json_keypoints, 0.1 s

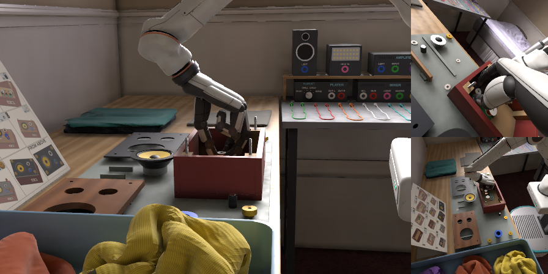R 558 -83 49, 0 0 -100, -87 -49 0, 11, tips 21 49 176, 34 82 178, 8 83 177, -14 61 79, -31 59 72. Base. Camera 257 999 347, 29 -93 -23, -96 -29 -2
{"arm": {"points": [558.0, -82.6, 169.3, 571.8, -74.9, 49.3, 544.3, -90.2, 49.3], "thumb": [20.8, 49.3, 176.4], "index": [33.7, 81.6, 178.1], "middle": [8.4, 82.7, 177.5], "ring": [-14.3, 60.6, 79.2], "little": [-31.3, 59.5, 72.0]}, "base": [0.0, 0.0, 0.000]}

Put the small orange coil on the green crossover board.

{"arm": {"points": [557.5, -82.6, 169.5, 566.3, -77.6, 49.5, 548.8, -87.3, 49.5], "thumb": [22.8, 58.3, 173.4], "index": [32.7, 74.6, 175.1], "middle": [8.4, 80.7, 176.5], "ring": [-14.5, 61.0, 78.7], "little": [-30.4, 58.8, 72.9]}, "base": [-0.1, -0.3, 0.000]}
